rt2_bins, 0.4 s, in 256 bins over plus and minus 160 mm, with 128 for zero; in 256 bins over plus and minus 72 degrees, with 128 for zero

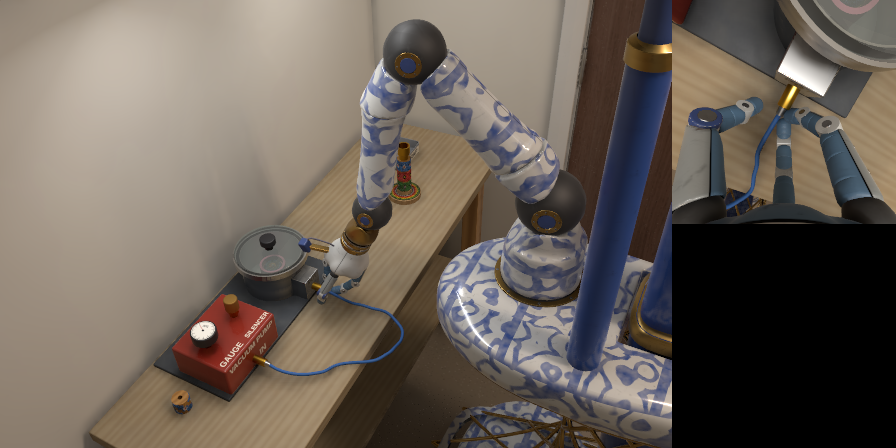R 458 96 33, 40 9 -91, 1 -100 -9, 19, tips 0 -35 146, 6 5 146, -8 4 147. Base. Camera -144 919 1066, 44 -63 -64, -86 -51 -9

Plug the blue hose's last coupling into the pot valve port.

0 122 126 148 128 128 128 141 128 126 128 153 143 127 108 140 127 128 128 128
